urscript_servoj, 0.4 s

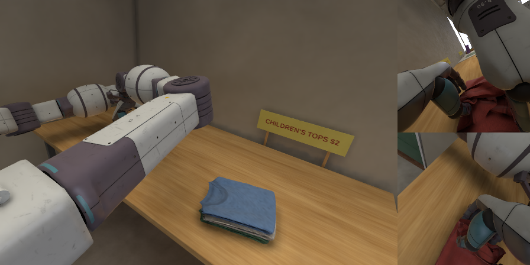R joints 135 4 -101 75 102 -72 -11, 753 192 847, -6 -44 -89, 18 88 -45, 40, tips 21 28 153, 30 89 154, 6 88 154. L joints 103 37 -57 64 125 -76 -67, 876 153 848, -7 -45 -89, -10 89 -45, 41, tips 21 -27 153, 30 -89 155, 6 -89 154. Torso joints 276. Base. Camera 126 -459 1321, 81 38 -44, 47 -88 9
servoj([2.3627, 0.0725, -1.7712, 1.3023, 1.7827, -1.2485, -0.1846]) # right
rq_move(168) # right
set_thumb([0.021, 0.028, 0.153]) # right
set_index([0.030, 0.089, 0.154]) # right
set_middle([0.006, 0.088, 0.154]) # right
servoj([1.8045, 0.6435, -0.9881, 1.1137, 2.1877, -1.3279, -1.1665]) # left
rq_move(168) # left
set_thumb([0.021, -0.027, 0.153]) # left
set_index([0.030, -0.089, 0.155]) # left
set_middle([0.006, -0.089, 0.154]) # left
set_torso([0.276])
set_base([0.000, 0.000, 0.0000])

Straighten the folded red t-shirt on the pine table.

servoj([2.3640, 0.0800, -1.7693, 1.3103, 1.7818, -1.2508, -0.1833]) # right
rq_move(169) # right
set_thumb([0.022, 0.027, 0.153]) # right
servoj([1.8077, 0.6379, -0.9872, 1.1148, 2.1838, -1.3249, -1.1591]) # left
set_index([0.030, -0.089, 0.154]) # left
set_base([0.000, 0.000, 0.0002])
